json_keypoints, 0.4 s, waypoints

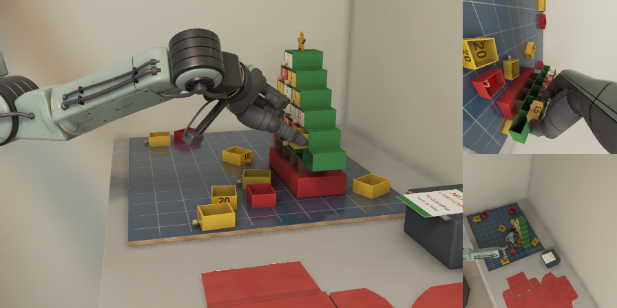R 748 -174 134, 82 -4 -57, 5 100 -1, 24, tips 20 26 149, 20 84 150, 8 54 76, -13 51 67. Base. Camera 461 -938 363, 22 93 -31, 97 -23 -1
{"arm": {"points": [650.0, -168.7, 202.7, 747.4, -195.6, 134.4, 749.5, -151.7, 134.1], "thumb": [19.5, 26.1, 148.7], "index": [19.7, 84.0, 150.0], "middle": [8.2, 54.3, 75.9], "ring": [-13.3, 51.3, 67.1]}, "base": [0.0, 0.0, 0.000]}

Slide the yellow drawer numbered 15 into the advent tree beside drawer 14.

{"arm": {"points": [650.0, -168.7, 202.7, 747.4, -196.6, 134.4, 749.5, -150.7, 134.2], "thumb": [19.5, 25.1, 148.7], "index": [19.7, 85.0, 150.0], "middle": [8.2, 54.0, 76.1], "ring": [-13.3, 51.3, 67.0]}}
